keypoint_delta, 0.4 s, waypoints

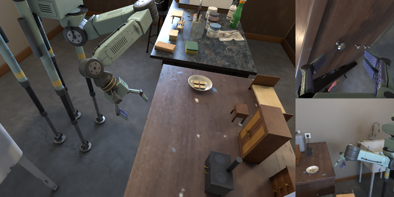R -27 557 474, 62 78 -4, -74 58 -34, 102. Camera 658, 3 72 69, 100 -4 0

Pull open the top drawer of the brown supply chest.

R544542496460531482542468519
